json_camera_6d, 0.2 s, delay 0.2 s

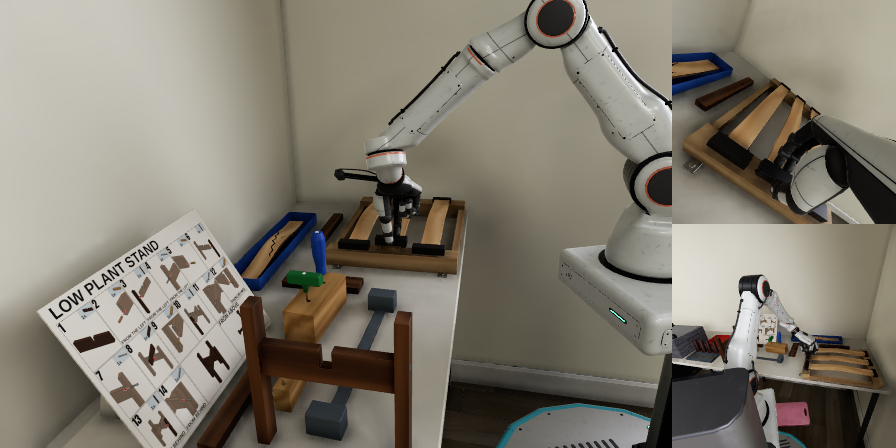R 144 27 1344, 8 92 39, 27 -40 88, 21, tips 21 46 176, 33 87 178, 9 89 177, -14 60 80, -31 60 72. Camera 614, -5 -93 -36
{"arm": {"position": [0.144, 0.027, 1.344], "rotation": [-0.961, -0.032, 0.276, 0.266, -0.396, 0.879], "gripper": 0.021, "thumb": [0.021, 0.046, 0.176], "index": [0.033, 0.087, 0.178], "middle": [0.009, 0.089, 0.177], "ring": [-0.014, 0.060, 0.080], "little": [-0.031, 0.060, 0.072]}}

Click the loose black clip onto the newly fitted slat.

{"arm": {"position": [0.144, 0.031, 1.345], "rotation": [-0.957, -0.039, 0.287, 0.278, -0.395, 0.876], "gripper": 0.006, "thumb": [0.024, 0.072, 0.168], "index": [0.031, 0.073, 0.173], "middle": [0.008, 0.077, 0.173], "ring": [-0.014, 0.060, 0.079], "little": [-0.031, 0.060, 0.072]}}
